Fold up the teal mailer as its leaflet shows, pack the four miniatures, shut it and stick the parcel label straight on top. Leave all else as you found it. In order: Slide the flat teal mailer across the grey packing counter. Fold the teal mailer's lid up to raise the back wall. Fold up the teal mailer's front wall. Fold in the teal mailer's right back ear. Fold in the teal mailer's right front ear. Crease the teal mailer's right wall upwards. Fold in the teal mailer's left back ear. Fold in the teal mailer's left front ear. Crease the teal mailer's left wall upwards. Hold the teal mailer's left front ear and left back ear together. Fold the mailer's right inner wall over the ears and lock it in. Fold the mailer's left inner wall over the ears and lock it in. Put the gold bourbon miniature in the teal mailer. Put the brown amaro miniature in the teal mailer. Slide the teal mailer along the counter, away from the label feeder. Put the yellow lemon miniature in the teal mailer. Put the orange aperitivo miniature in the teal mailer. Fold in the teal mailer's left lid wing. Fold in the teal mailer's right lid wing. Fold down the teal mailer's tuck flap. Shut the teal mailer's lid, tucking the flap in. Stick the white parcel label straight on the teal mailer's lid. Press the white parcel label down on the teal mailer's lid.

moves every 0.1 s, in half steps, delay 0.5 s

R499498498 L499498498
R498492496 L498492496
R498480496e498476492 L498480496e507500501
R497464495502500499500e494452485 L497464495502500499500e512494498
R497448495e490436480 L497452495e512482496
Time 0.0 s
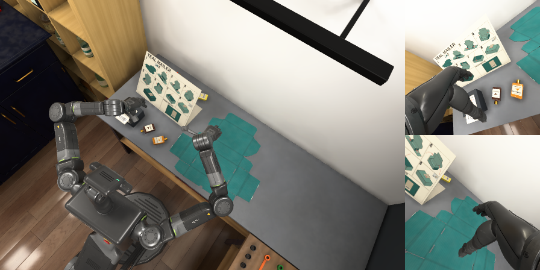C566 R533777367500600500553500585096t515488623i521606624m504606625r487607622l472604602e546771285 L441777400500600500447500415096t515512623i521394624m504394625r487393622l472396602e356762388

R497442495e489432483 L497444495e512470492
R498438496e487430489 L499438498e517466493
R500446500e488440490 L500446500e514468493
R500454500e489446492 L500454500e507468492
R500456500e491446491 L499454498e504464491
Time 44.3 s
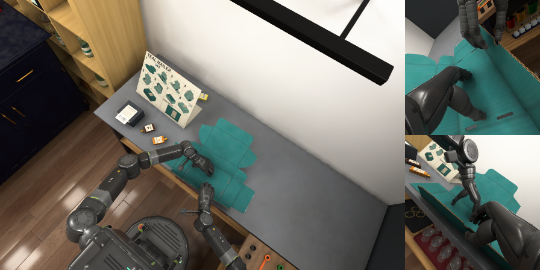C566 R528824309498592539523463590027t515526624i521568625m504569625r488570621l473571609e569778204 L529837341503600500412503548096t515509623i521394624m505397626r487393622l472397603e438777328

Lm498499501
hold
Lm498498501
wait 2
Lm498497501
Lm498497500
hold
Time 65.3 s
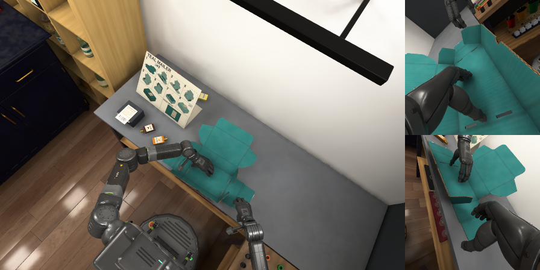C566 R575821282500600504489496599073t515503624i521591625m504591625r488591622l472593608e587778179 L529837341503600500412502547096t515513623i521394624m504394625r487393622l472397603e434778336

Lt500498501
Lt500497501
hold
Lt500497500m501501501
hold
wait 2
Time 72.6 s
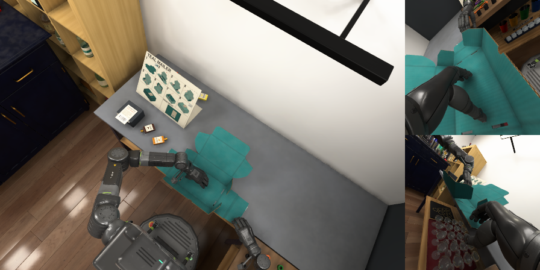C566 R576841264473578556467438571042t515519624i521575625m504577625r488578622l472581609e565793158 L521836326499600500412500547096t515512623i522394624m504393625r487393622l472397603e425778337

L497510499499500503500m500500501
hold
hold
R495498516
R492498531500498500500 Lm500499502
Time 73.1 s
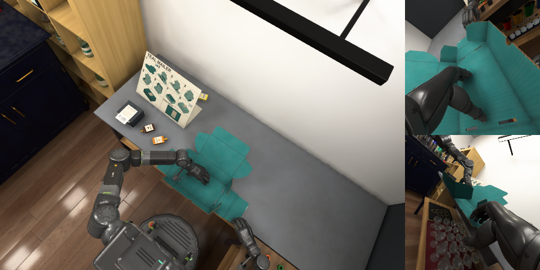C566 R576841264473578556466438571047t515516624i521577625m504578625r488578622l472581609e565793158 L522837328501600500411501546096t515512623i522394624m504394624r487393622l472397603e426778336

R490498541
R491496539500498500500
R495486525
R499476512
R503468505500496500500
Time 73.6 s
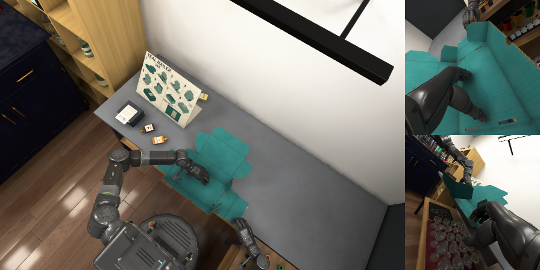C566 R575841264473578556466438571047t515516624i521577625m504578625r488578622l472581609e565793159 L522837328502600500411502546096t515512623i522394624m504394625r487393622l472397603e425779336

R503462510500492500500 Lm499499500
R504452521500490500500
R506442529500490500500 Lm499498500
R503434537500488500500e538478530
R502430544500486500500t500501500
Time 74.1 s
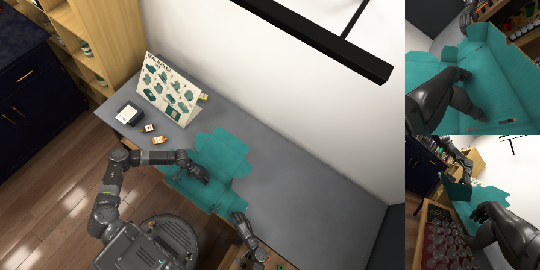C566 R574838272473578556465438570047t515516624i521577625m504578625r488578622l472581609e567794163 L522837329502600499411502546096t515512623i522394624m504394626r487393622l472397603e425779336

R497430547500482500500
R487434545500482500500t499502500 Lm501500500
R477436543500484500500t499503500 Lm502500500
R468438543500488500500
R456440545
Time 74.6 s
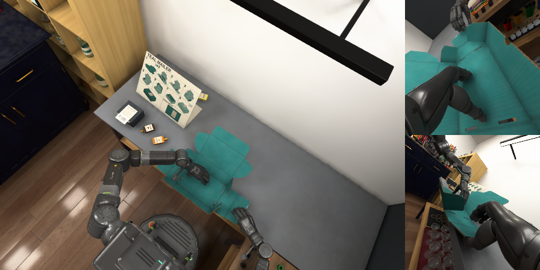C566 R574827276468578554460438567048t515514624i521577625m504578625r488578622l472581609e573791167 L522837329502600500411502546096t515512623i522394624m503393625r487393622l472397603e425779336

R444444549497498499500t500503500 Lt499500500m502501501
R433454553494500497500e520488539 Lm503501501
R427464556492500493500t500503500e520486548
R425478555492500493500e513492552
R425488555495500496500t500501500i500498500m500498500r500497500l500497500e504502556
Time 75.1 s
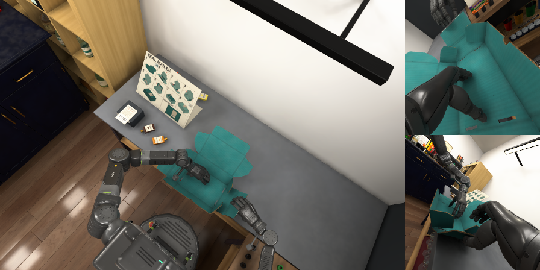C566 R570809288461578548451438561048t515515624i521577625m504578625r488578622l472581609e580788180 L523837329502600500411502545096t515512623i522394624m503393625r487393622l472397603e425779336

R433506548495500496500t500505500m500499500r500494500l500494500 Lm502502501
R442518541495500494500t500508499i500497500m500498500
R454528533491500491500i500497500m500498500r500496500l500496500 Lm501502502
R464536526487500489500t500507499i500497500m500497500r500497500l500497500 Lt499499500
R473540518485500488500t500506499i500496499
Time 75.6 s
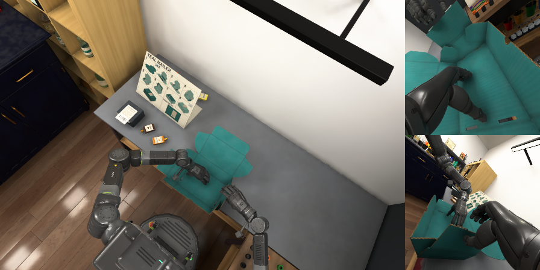C566 R553801301464583543448444564046t515516624i521577625m504578625r488578622l472581609e584786192 L523837329502600500411502545096t515512623i522394624m504393625r487393622l472397603e425779336

R479542516485500488500t500506499i500496499m500497499r500497500l500497500
R487542509485500488500t500506499i500495499m500496499r500497500l500497500 Lm501502501
R492538506485500488500t500505500i500496500 Lt501500500
R496524502t500504500i500496500m500496500
R502506499t499499501r500502500l500502500
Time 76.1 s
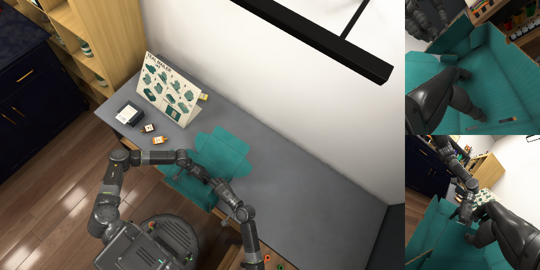C566 R541806309469587538445451568036t515523624i521573625m504575625r488572622l472574609e583787201 L523837329502600500411502545096t515512623i522394624m504393625r487393622l472397603e425779336

R516478487t498486503i500503501m500500501
R535454475504500503500t498481503i500506501m500503501r500504500l500504500
R556444460511500508500t498479503m500504501r500503500
R572450447516500514500t500494500
R581466440519500515500t500498500i500504500m500506500r500504500l500504500 Lm500503500
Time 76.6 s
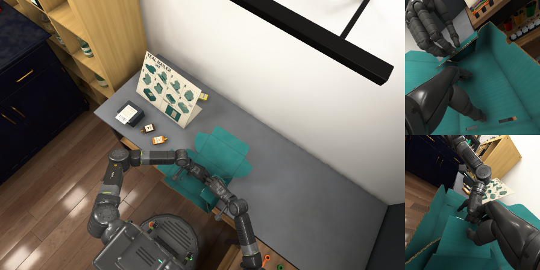C566 R538815311478594526440466573017t517536622i521567624m504569624r488568622l472570609e583787208 L523837329502600500411502545096t515512623i522394624m504393626r487393622l472397603e425779336

R583484439516500514500t500502500i500503500r500503500 Lt500500499
R580504441513500511500t500498500i500505500m499509500r500505500l501505500
R570512448511500508500t500499500m499506500r500502500l501502500 Lt500499500
R549496464t500495500i500505500m499508500r500505500l500505500
R528468481i500504500m500503500l500504500e510478481 Lt500500501
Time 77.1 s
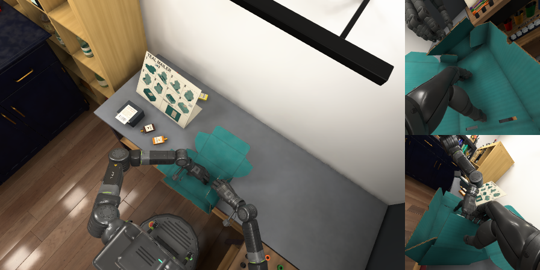C566 R550805303473590533443457570040t515517625i521572625m504572625r488573622l472574609e586783194 L523837329502600499411502546096t515512623i522394624m505393626r487393622l472397603e425779336

R513448491m501501500e517470493 Lt500499501
R510446493i500501500m501498500 Lt500500501m501502502
R504464495i500499500
hold
L495510498
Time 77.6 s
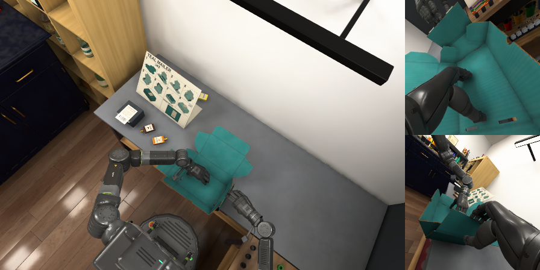C566 R565805292467585541446447566049t515516625i521579625m503581625r488578622l473580609e585782183 L523837329502600500411502546096t515512622i522394624m504394625r487393622l472397603e425779336

hold
hold
Lt500501500
hold
hold
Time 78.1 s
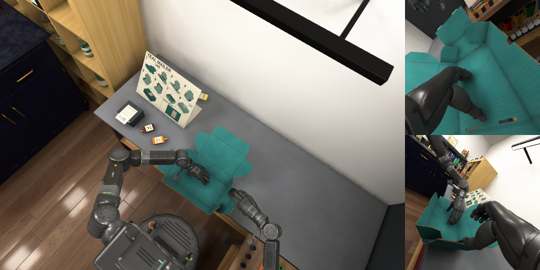C566 R568795290467585541446447566053t515513625i521581625m504581625r488581622l473583609e588777182 L523837329502600500411502546096t515512623i522394624m504394625r487393622l472397603e425779336

R498498501
Lm500502501
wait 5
Lt500499500
hold
hold
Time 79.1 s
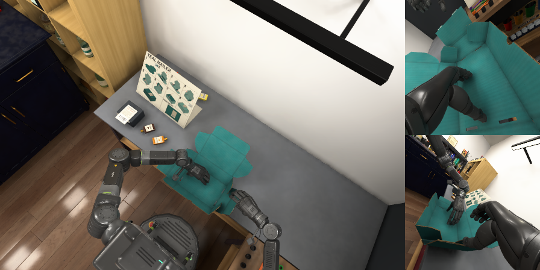C566 R568795290467585541446447566053t515513625i521581625m504581625r488581622l473583609e588778182 L523837329502600499411502546096t515513623i522394624m504394625r487393622l472397603e425779336

Lt500499500
Lm500502500
Lt500498500
hold
Lt500498500
Lt500498501
Lt500497501m500503502
hold
Lt500498500
hold
Lm501503501
hold
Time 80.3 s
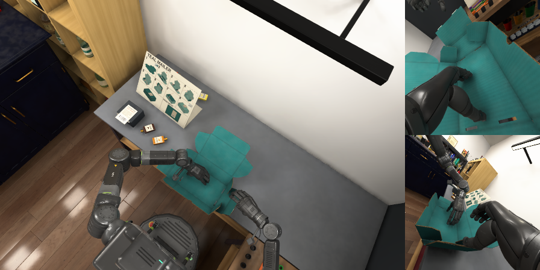C566 R568795290467585541446447566053t515513625i521581625m504581625r488581622l473583609e588778182 L523838329502600500411502546096t515510623i522394624m504393624r487393622l472397603e425779336

Lt501499500
Lt501498501
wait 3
Lt500499500
Lt500500499
hold
Lm500503502
hold
Lt500500501
Lt500503501m500503501
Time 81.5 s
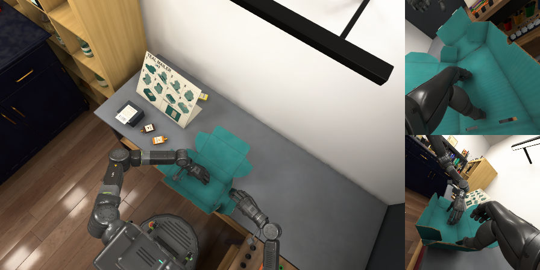C566 R568795290467585541446447566053t515513625i521581625m504581625r488581622l473583609e588778182 L523837329502600500411502546096t516508624i522394624m504393625r487393622l472397603e425779336

Rt500499500i500501500r500501500l500501500 Lt500504500
R487508509495498496500t500494500i500506500m500506500r500507500l500507500 L495502498
R468520526487496489500t500488500i500512500m500512500r500512500l500511498 L495488498t499500500i500502501r500501500l500501501
R443536547476494481500t500484500i500515500m500516500r500516500l500513496 L494462497t500491501i499510501m500507500r500506500l500505503
R428548562471494474500t501482499i500517499m500518500r500518500l500513494 L493434495501498502500i499515501m500510499r500512500l500509505
R418556567468492469500t501485498i500514499m500515500r500511500 L484414495500494500500t500492501m500509499r500512500
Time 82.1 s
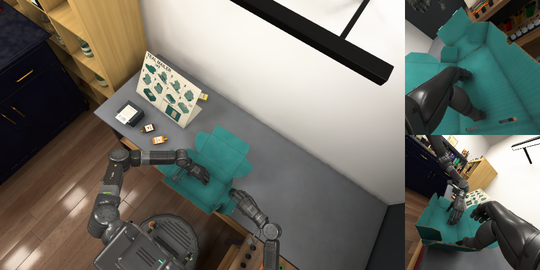C566 R568795290467585541446447566053t515513625i521581625m504581625r488581622l473583609e588778182 L523837329502600499411502546096t515509623i522394624m504394626r487393622l472397603e425779336

R416558568466490468500m500509500r500508500l499509495 L470402495498490501500t500494500i500503499m500504499r500505500l500503502
R420562566468490469500r500504499 L449410502494482501500t500495500i500501500m500505500r500505500l500502501e442454514
R428568565472492472500 L426434509491472500500t500491501i500505500m500502500
R447576550477494478500 L410458517488466499500t501478500i500512501m500507500
R472578533486498487500r500501500 L406468522487464500500t500497500i500502500m500501500
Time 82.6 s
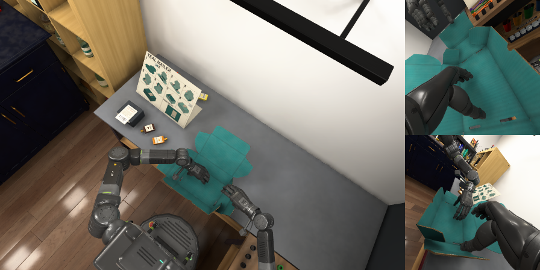C566 R559802298475593528439463570086t515497625i521597625m504597625r488598622l473596607e589778193 L522831328500600500411500546087t515504624i521404626m504401626r488399622l472401605e425776337

R494572514 L412480530487464500500t500505499i500496500m500501500
R505558506502500499500 L421490539488462502500
R505546502 L426504549486462503500
R503536501e493508499 L430512561486464503500
R500530500 L434520568486464503500
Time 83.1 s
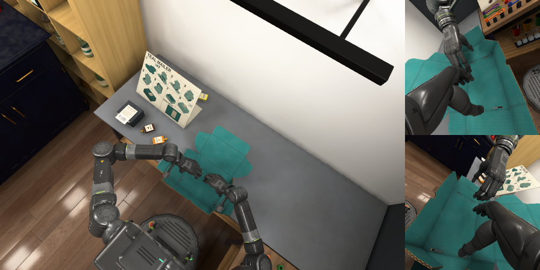C566 R541822314499600500428499570096t515488623i521606624m504606625r488606621l473601604e581781225 L506812330501600494403503525060t516487625i521416626m504410625r488409622l472408608e402764338

R502528499 L438524572486464503500
R501522497 L463532576488468504500
R502512495 L495542581491472505500
L528552585493478504500
Rm500501501 L549556585494484505500e576546530
